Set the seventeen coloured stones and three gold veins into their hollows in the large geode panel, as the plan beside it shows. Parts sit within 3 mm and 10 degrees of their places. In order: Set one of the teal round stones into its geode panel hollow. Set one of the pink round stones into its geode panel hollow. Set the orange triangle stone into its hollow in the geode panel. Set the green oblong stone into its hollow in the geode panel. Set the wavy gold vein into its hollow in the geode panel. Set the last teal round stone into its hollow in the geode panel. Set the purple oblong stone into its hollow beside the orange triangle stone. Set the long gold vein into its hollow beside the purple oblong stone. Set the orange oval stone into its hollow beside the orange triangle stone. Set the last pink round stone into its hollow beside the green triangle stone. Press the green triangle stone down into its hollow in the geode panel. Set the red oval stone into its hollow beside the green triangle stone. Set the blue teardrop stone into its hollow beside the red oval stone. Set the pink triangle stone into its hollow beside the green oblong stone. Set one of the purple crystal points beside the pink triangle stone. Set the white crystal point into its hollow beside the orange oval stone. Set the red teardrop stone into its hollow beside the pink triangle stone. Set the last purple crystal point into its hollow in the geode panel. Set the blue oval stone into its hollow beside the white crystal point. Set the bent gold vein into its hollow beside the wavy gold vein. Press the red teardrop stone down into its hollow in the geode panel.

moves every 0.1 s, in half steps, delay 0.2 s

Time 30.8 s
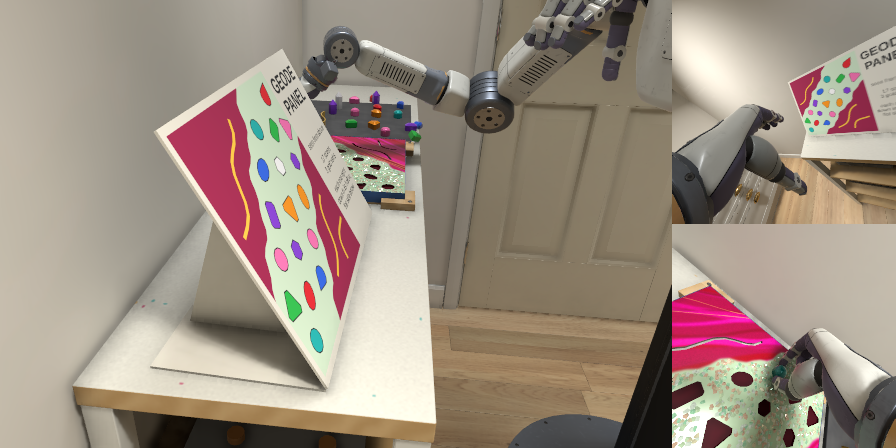C527 R480592520498600500400498501009t515530624i516563626m506545563r490543556l478542551e583570525 L567524395468594487586535537096t515512623i521394624m504394625r487393622l472396602e602457334

R500490500t500494500i500507500m500500502r500499502l500499501
R501478501m500499506r500497503l501497503
R504462504500502500500t500498500i500503500m500500506r500498506l500499504
R513454510m500500506r500499504l500499503
R538462527500508500500m500500502r500500503l500499506
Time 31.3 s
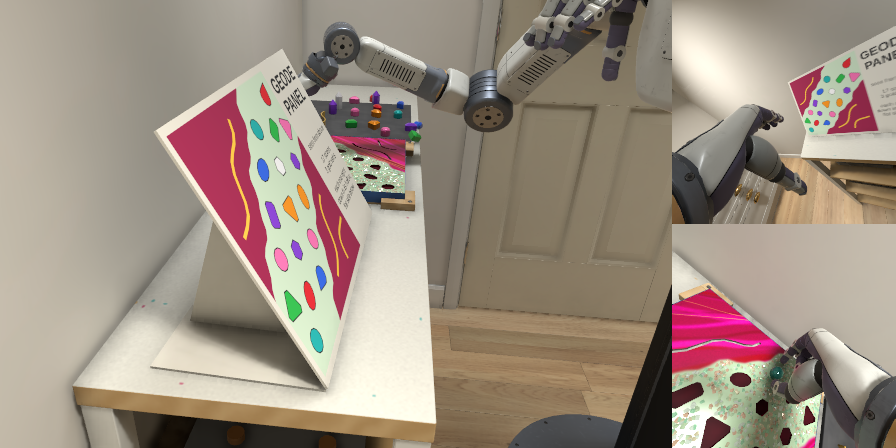C527 R480589520498600500400498501019t515524624i516570626m506544567r490541558l478540553e583570526 L567524395468594487586534537096t515512623i521394624m504394625r487393622l472396602e602457334

R568480548500512500500i499500500m500500502r500500502
R595496568500518500500m500500502r500500502
R613500582500522500500r500500502
R621500590500524500500m500500502r500500502
R623500592500522500500r500500502
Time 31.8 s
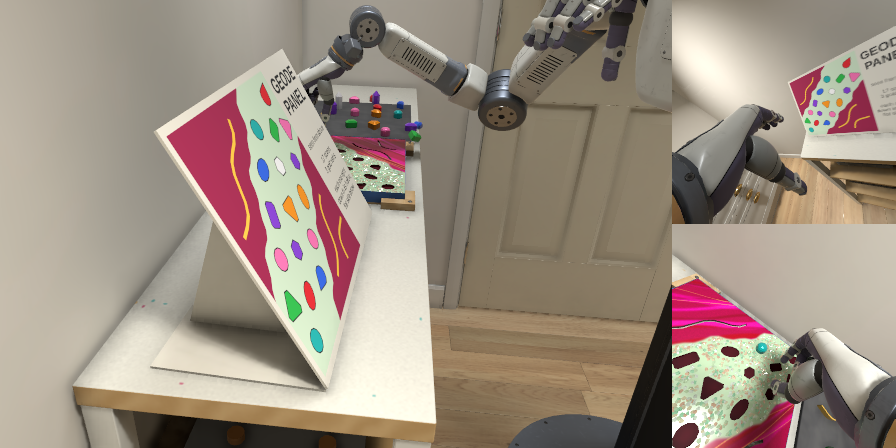C527 R495583531497600500401497512019t515524624i515571626m506544572r490540563l478539559e592570531 L567524395468594487586534537096t515512623i521394624m504394625r487393622l472396602e602457334

R624502590500522500500
R621502587501522499500m500499501
R605502578501522499500
R582506561501516499500
R552520538501510499500m500500501
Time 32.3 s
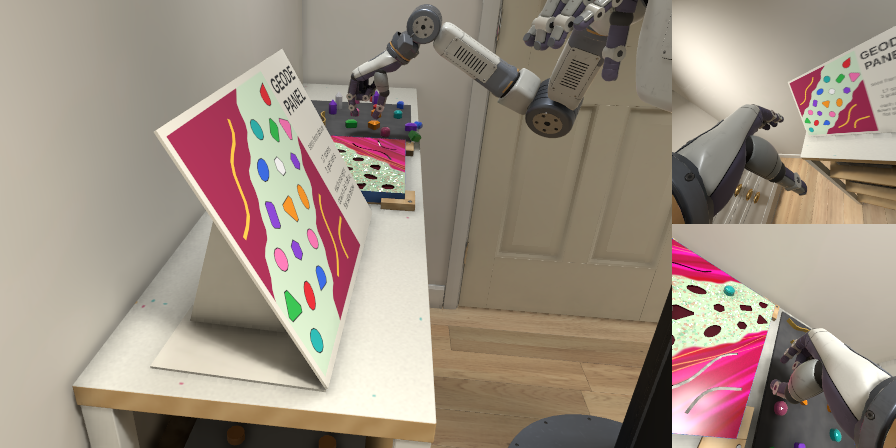C527 R525583553496600501405496531018t515524624i515571626m507544573r490540566l478539559e619574531 L567524395468594487586534537096t515512623i521394624m504394625r487393622l472396602e602457334

R526530519
R509530505499502499500
R501522501
hold
hold
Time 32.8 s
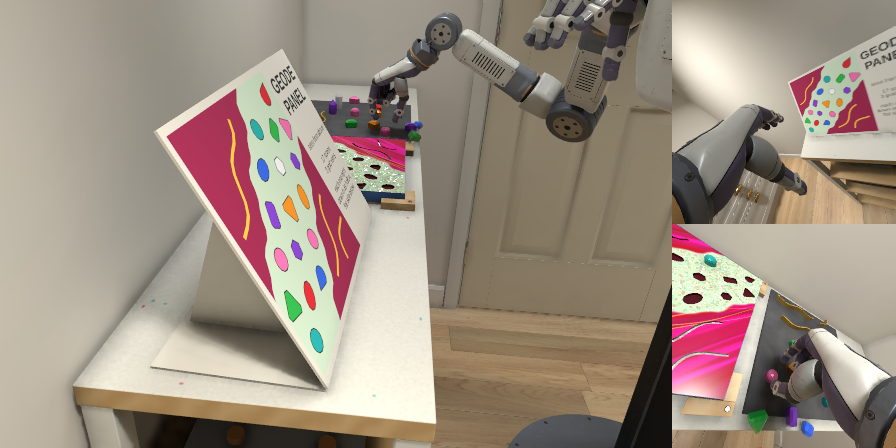C527 R535588560497600501407497537018t515524624i515571626m507543574r490540566l478539559e629575528 L567524395468594487586534537096t515512623i521394624m504394625r487393622l472396602e602457334

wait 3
R499502501
R500506503
R502514504500498500500
R503522503
R501524501
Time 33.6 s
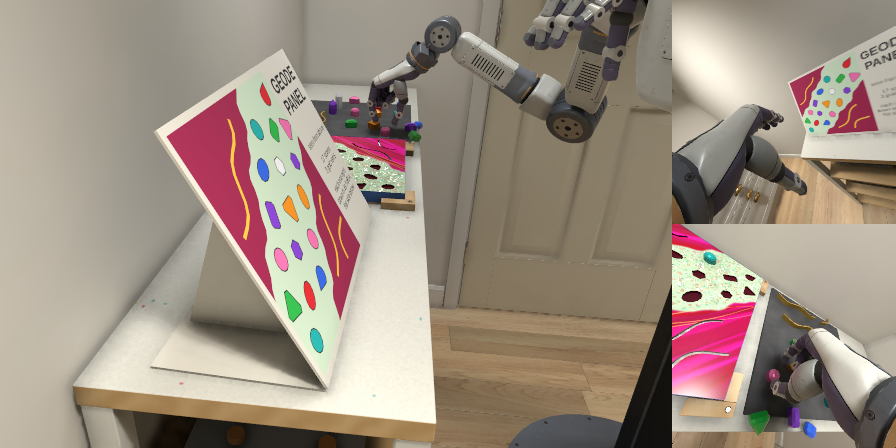C527 R534589560497600501407497537018t515524624i515571626m507543574r490540566l478539559e629575528 L567524395468594487586535537096t515512623i521394624m504394625r487393622l472396602e602457334

R500524500e502510486
R500516500
R500510500t500505500i500493500
hold
R500502500t500505500i501492499
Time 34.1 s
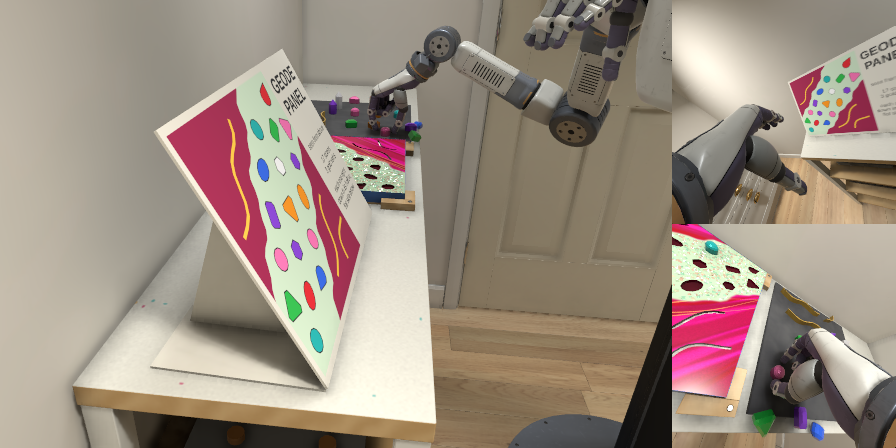C527 R535594561497600501407497536018t515524624i515571626m507543574r490540566l478539559e630576525 L567524395468594487586534537096t515512623i521394624m504394625r487393622l472396602e603457334

Rt500504500i501492499
Rt499501500i500497500
Rt500504499i500495499m500500499
Rt500508497i501491497m500500497r500500498l501501498
Rt501512497i502488496r500500497
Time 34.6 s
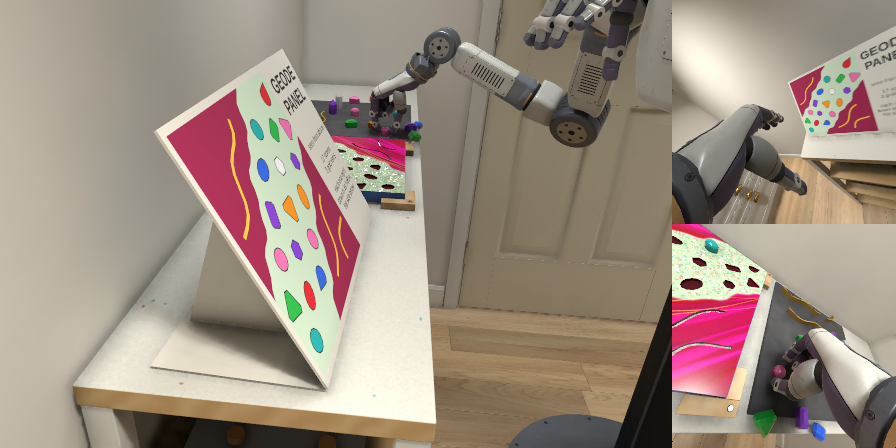C527 R535595561497600501407497536010t515529625i515563626m507544574r490540566l478539559e630577525 L567524395468594487586535537096t515512623i521394624m504394625r487393622l472396602e603457334

R500498500m500500497l501501497
R500490500t502513497i502489497m500500497r500500497
R499478499m500500497r500500497l500500498
R497464494501498501500m500500497l500500498
R495456485500496500500t501512497m500500497r500500497l500500498
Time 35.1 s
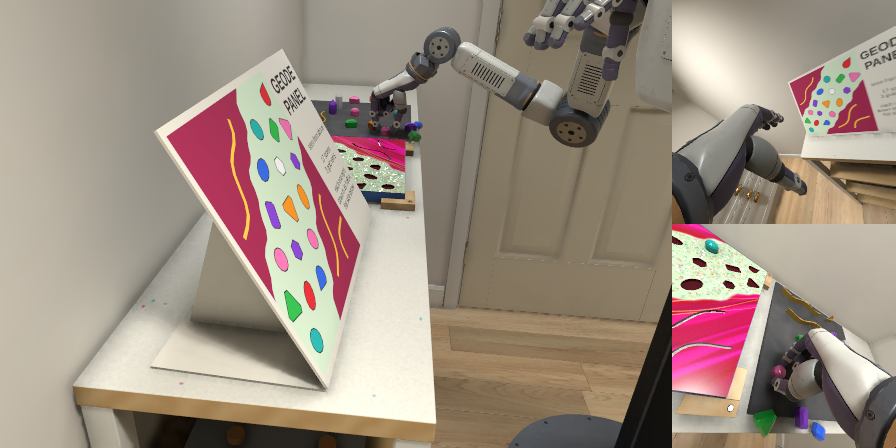C527 R535594561497600501407497536009t515529624i516561625m507544571r490540562l479540556e630576525 L567524395468594487586534537096t515512623i521394624m504394625r487393622l472396602e603457334

R486464457500490500500
R473482424500482500500m500500497r500501497l500501498
R460496391500474500500
R453500370500470500500m500500497l500501498
R451500360500470500500m500501498r499501499l500501498
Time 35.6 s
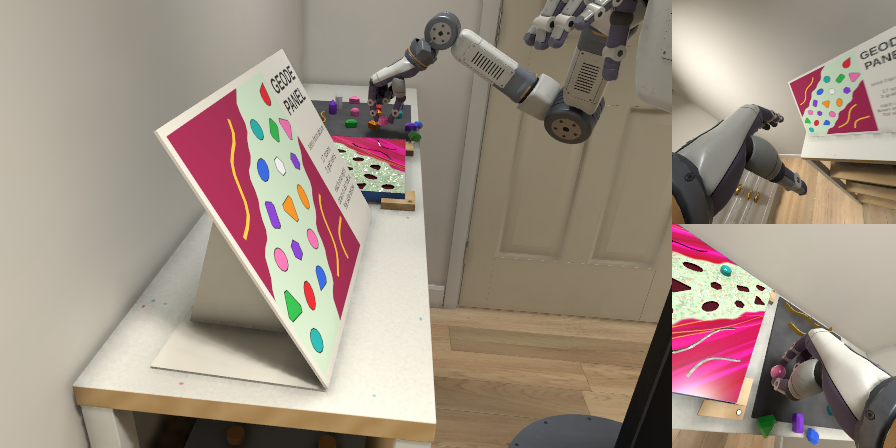C527 R532587553496600501405496530008t515530624i516562626m507544566r490540559l479540553e628576527 L567524396468594487586535537096t515512623i521394624m504394625r487393622l472396602e603457334

R451500360499470499500
R456500372499472499500
R462500392500474500500m500500499r500501499
R477506428499482501500
R488514461
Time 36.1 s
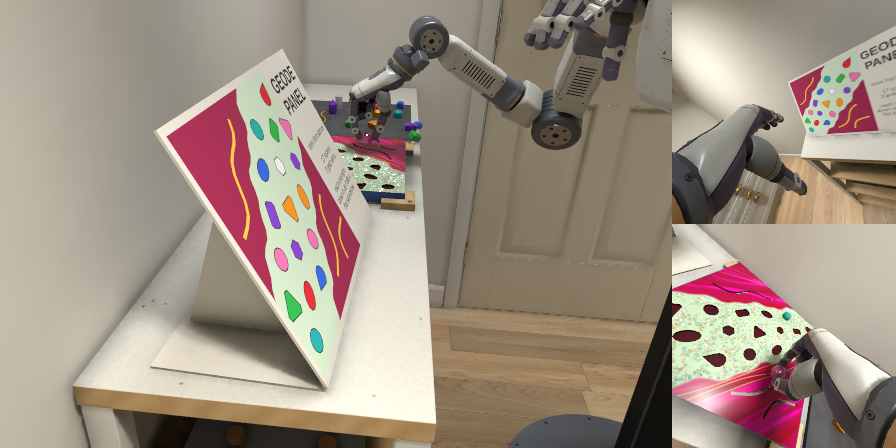C527 R520587520497600501400497505009t515530624i516562626m507545563r490542557l478542551e618578525 L567524395468594487586535537096t515512623i521394624m504394625r487393622l472396602e603457334

R495516487
R498512496
R500506500500498500500
R501504501
hold
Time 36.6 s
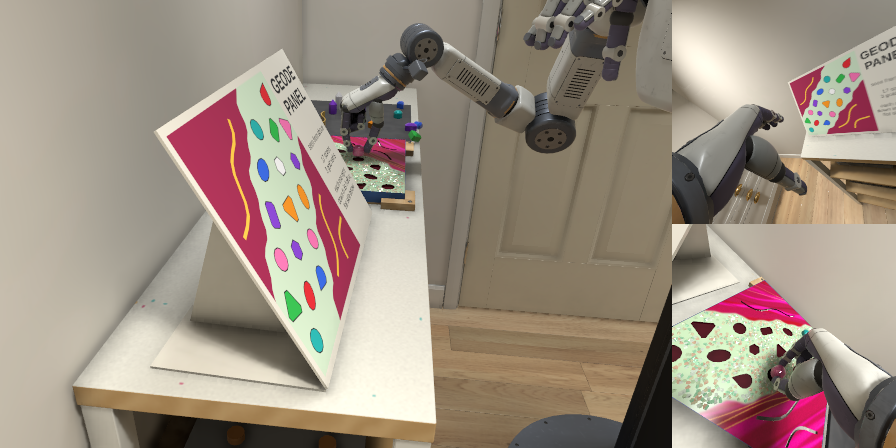C527 R517589510496600500400496497009t515530624i516562626m507545563r490542556l478542551e615579523 L567524395468594487586535537096t515512623i521394624m504394625r487393622l472396602e603457334

hold
R500500500
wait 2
R500502500499502499500
R499504501497502497500t502512497r500501500
R499508501
R500512500
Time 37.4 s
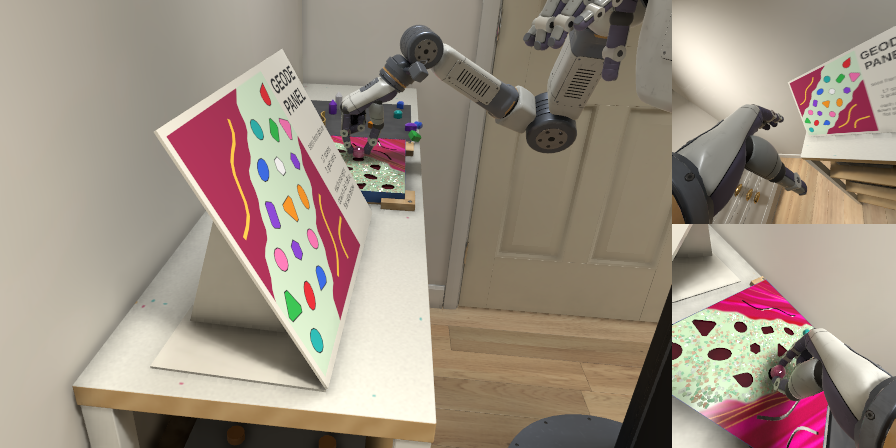C527 R517590510497600500400497497009t515530624i516562626m507545563r490542556l478542551e615579523 L567524395468594487586534537096t515512623i521394624m504394625r487393622l472396602e603457334

R500510500
R500506500
R500502500
hold
hold
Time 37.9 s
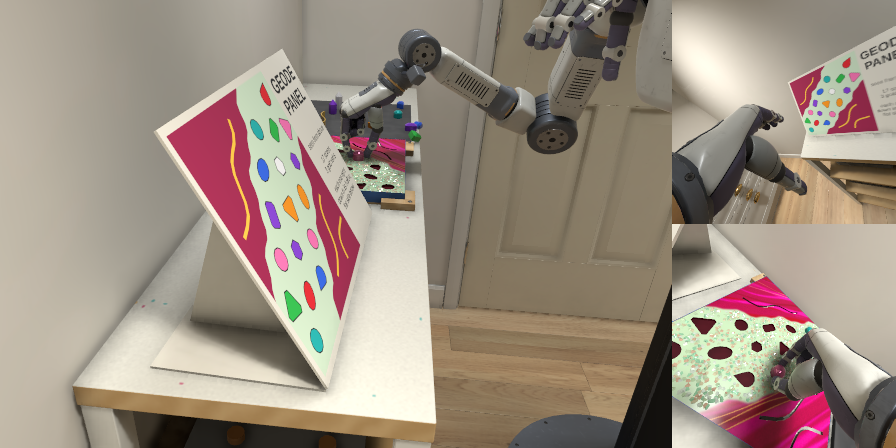C527 R517592510498600499400498497009t516530624i516562626m507545563r490543556l478542551e615579522 L567524395468594487586534537096t515512623i521394624m504394625r487393622l472396602e603457334

hold
R500500500t501506498i501494498
Rt500499500i500499500
Rt500498500i500502500
R500498500t500496500i500504500
R500490500t500494500i500508500m500500502r500499502l500499501
R500478500500502500500m500499507r500500504l501497503
R500464506t499499500i499503500m500498508r500499504l501498505
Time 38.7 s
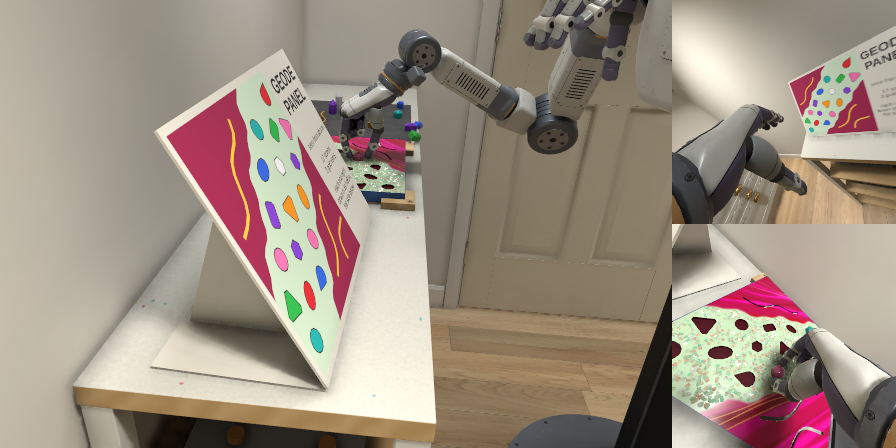C527 R517592510498600499400498497014t516526624i516565626m507545563r490543556l478542551e615580522 L567524395468594487586534537096t515512623i521394624m504394625r487393622l472396602e603457334

R502456516500504500500t499499500i499502499m499499507r500497504
R507464545500510500500m499500505r500498504l500500502
R513480579500520500500m500500502r500499505l500500502
R521494614500528500500t500499500i500501500m500500502
R525500637501534501500r500500502l500500502
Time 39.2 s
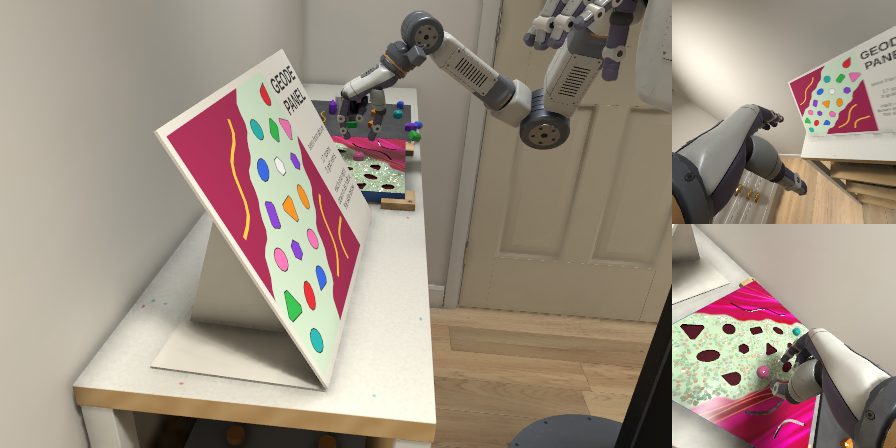C527 R518584516497600499400497502020t515523624i515571625m506543572r490540563l479539556e613578525 L567524395468594487586534537096t515512623i521394624m504394625r487393622l472396602e603457334

R525500645501536501500r500500501l500500502
R527500649503536500500m500501501
R527500646503536500500l501500502
R526502644503536500500
R523504624503532500500
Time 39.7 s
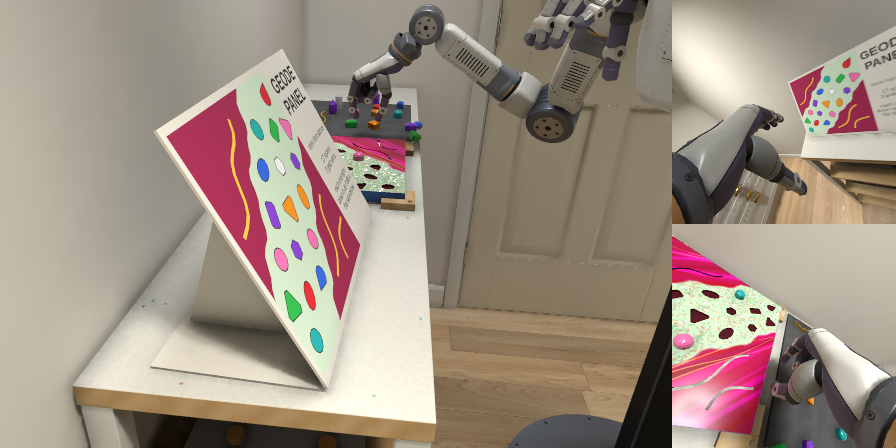C527 R524583550497600500405497531021t515522624i515572625m506543574r490540566l478539559e619576529 L567524395468594487586535537096t515512623i521394624m504394625r487393622l472396602e603457334

R515506597503524500500
R509520558501516499500
R504530528
R502530507
R501520501501500501500
